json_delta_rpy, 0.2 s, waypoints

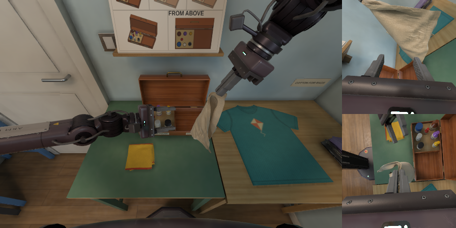R 437 -147 1195, -1 43 -90, 100 0 -1, 3. L 443 -4 1059, 28 -94 -20, -57 0 -82, 64. Base. Head 0 48. Camera 134 0 1430, 67 0 -75, 0 -100 0

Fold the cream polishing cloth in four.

{"right": {"position": {"x": 0.1, "y": 0.1, "z": 0.0}, "grip": 0.04}, "left": {"position": {"x": 0.2, "y": 0.1, "z": 0.0}}, "base": {"forward": 0.0, "left": -0.1, "turn_left": 0.0}}
